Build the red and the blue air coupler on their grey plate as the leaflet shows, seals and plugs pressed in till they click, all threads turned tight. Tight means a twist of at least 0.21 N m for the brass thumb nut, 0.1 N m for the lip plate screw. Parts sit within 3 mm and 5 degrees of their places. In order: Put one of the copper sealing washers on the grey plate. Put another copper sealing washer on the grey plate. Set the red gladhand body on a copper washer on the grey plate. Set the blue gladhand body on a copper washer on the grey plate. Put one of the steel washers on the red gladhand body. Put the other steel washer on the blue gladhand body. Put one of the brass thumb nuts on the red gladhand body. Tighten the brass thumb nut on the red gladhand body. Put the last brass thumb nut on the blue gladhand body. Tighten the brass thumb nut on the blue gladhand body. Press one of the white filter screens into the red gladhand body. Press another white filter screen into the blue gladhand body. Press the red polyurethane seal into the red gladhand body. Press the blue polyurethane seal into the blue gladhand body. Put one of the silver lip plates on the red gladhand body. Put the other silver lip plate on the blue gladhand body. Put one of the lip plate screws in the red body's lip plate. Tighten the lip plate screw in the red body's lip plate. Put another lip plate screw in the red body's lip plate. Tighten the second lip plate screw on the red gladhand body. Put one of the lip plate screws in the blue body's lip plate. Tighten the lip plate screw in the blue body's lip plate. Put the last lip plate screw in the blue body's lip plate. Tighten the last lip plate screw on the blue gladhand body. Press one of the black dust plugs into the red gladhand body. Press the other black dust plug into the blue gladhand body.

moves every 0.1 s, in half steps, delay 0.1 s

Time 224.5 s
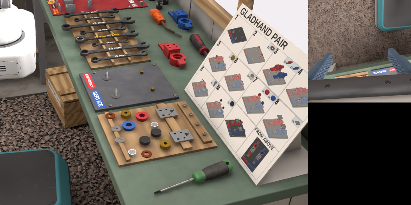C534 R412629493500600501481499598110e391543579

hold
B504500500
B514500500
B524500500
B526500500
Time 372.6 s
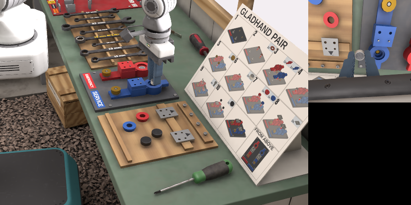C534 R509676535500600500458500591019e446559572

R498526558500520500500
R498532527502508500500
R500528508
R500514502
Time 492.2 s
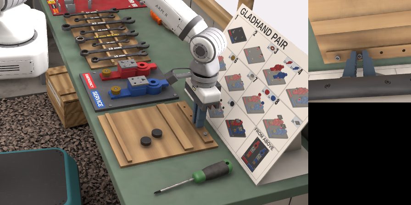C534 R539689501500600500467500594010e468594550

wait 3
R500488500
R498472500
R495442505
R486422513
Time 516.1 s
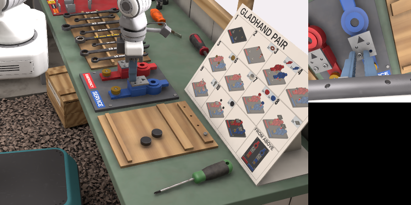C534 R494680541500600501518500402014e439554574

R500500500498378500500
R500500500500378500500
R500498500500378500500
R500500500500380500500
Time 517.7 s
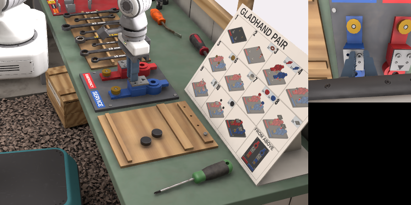C534 R494680541500600500439500579014e439554574

R500500500500378500500
R500500500500378500500
R500500500498380498500
R500500500498380498500
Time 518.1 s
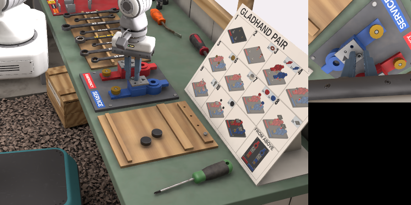C534 R494680541500600501401500515014e439554574

R500498500500378500500
R500498500500394500486
R500500500500476500500
R498500500500566500500
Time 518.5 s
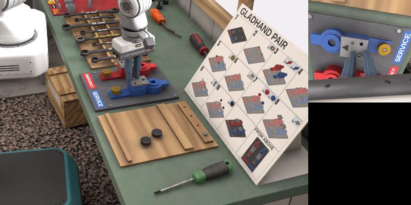C534 R494680541500600500416501446010e439554574

R498500500500612500500
R498500500500620500500
R498500500502622500500
R498500500502616500500
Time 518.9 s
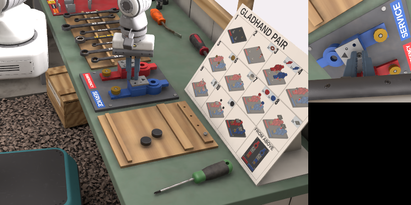C534 R495680541501600500401501516009e439554575

R498500500502588502500
R498500500500558502500
R498500500500544500500
R498500500500540500500
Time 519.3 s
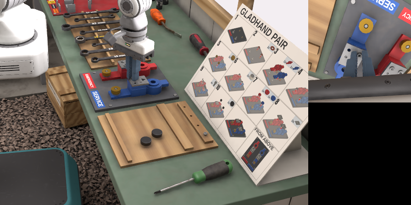C534 R495680541500600500426500567009e439554574

R498500500500540500500
R498500500500544502500
R498500500502572500500
R498500500502602500500
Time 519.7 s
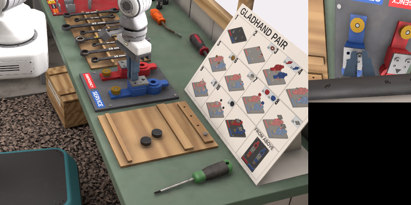C534 R495680541501600500460500592009e439554574

R498500500500618500500
R498500500500614502500
R498500500502588502500
R498500500502558500500
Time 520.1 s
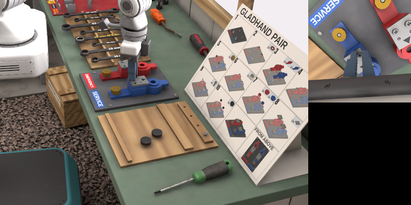C534 R495680541500600500530500596009e439554575

R498500500500544500500
R498500500500540500500
R498500500502540500500
R498500500502544500500
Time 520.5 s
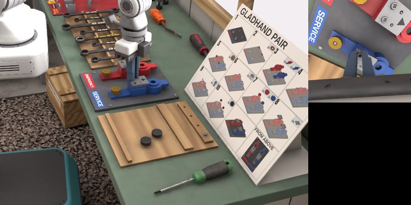C534 R495680541501600500562499578009e439554574

R498500500500572502500
R498500500500602502500
R498500500502618500500
R498500500502620500500
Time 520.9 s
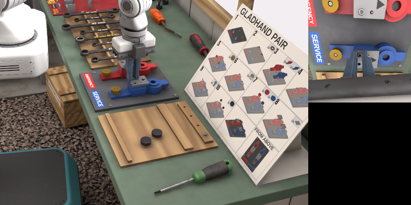C534 R495680541500600500594500535009e439554574

R498500500500620500500
R498502500500620500500
R498500500502620500500
R498500500502622500500
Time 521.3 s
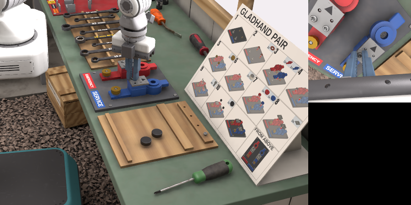C534 R494680541501600500581500441009e439554574

R498500500502622500500
R498500500500620500500
R498502500502620502500
R498502500502612502500
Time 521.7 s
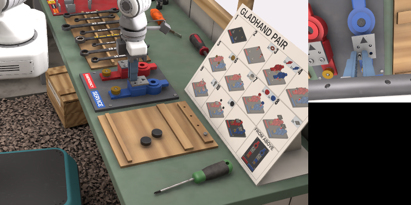C534 R494680541501600500518500402009e439554574

R498502500500574500500
R500500500500474500500
hold
hold
